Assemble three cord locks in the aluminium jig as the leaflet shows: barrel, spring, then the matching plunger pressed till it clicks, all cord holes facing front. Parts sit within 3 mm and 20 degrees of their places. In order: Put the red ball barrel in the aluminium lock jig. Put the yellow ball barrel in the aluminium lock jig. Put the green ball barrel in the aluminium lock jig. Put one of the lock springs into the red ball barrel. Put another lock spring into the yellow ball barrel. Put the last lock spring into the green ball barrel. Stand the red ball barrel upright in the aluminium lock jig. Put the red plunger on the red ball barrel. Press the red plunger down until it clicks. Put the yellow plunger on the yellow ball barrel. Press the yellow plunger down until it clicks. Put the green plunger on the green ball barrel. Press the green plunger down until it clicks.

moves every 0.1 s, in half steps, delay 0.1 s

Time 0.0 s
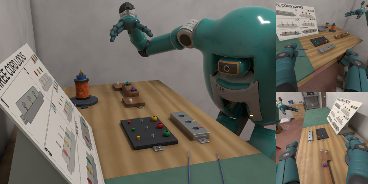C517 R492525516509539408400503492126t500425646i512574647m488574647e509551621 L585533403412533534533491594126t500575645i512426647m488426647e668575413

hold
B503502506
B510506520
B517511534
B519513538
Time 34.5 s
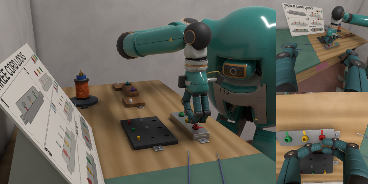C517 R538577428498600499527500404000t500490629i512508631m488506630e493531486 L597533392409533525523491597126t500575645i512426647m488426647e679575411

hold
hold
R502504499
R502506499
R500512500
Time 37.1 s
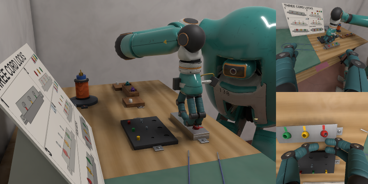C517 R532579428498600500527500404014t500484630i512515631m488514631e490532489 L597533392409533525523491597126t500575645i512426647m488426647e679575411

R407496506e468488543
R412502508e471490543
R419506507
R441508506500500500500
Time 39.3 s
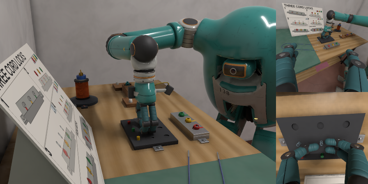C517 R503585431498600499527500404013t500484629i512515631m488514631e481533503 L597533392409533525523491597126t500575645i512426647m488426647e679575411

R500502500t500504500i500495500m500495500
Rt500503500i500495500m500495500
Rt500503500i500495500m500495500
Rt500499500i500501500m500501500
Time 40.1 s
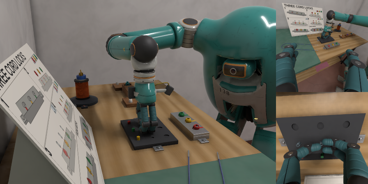C517 R503585431498600499527500404002t500490629i512508630m488508630e482533503 L597533392409533525523491597126t500575645i512426647m488426647e679575411

hold
R500496500
R500488500
R500472500
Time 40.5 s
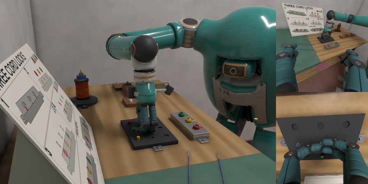C517 R504585431498600499527500404001t500490629i512508631m488507630e482533503 L597533392409533525523491597126t500575645i512426647m488426647e679575411

R501462502
R511468504
R524480506
R546486513502500499500
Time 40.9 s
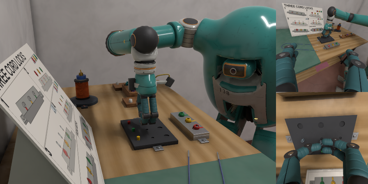C517 R504579431498600499527500404001t500490629i512508631m488507630e481530502 L597533392409533525523491597126t500575645i512426647m488426647e679575411

R565488520
R578492523e508494485
R583496523
R582500524
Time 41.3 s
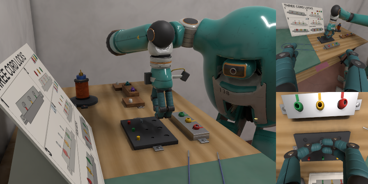C517 R517576435498600499527500404001t500490629i512508631m488507630e482530500 L597533392409533525523491597126t500575645i512426647m488426647e679575411

R574504521
R553508515502500499500
R532508509
R515508505
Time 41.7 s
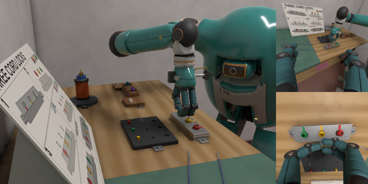C517 R533577439498600499527500404001t500490629i512508631m488507630e485531496 L597533392409533525523491597126t500575645i512426647m488426647e679575411

R504506502
hold
hold
R500500500
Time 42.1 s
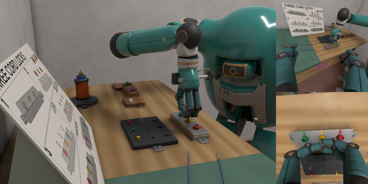C517 R535578440499600500527500404001t500490629i512508631m488507630e486532495 L597533392409533525523491597126t500575645i512426647m488426647e679575411

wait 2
R502502499
R502506499
R502510499
R502514499497500500500
R500512500
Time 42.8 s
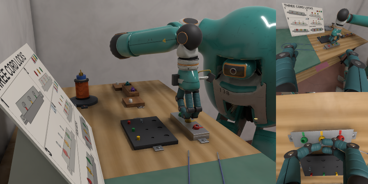C517 R535579440499600500527500404001t500490629i512508631m488507630e486532495 L597533392409533525523491597126t500575645i512426647m488426647e679575411

R498506501500500500500
Ri500499500
Rt500499500i500501500m500501500
Rt500497500i500502500m500503500
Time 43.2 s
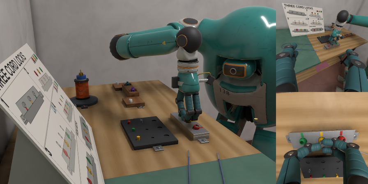C517 R535581439499600499527499404001t500490629i512508631m488507630e486533496 L597533392409533525523491597126t500575645i512426647m488426647e679575411

Rt500496500i500504500m500504500
Rt500495500i500505500m500505500
Rt500497500i500505500m500505500
Rt500499500i500503500
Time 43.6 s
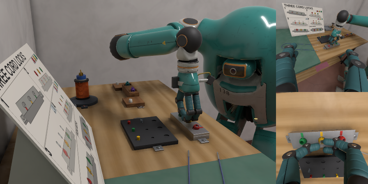C517 R535581439499600499527499404008t500486630i512511631m488510630e486533496 L597533392409533525523491597126t500575645i512426647m488426647e679575411

hold
hold
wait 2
R500498500
R499494498t500499500i500501500m500501501
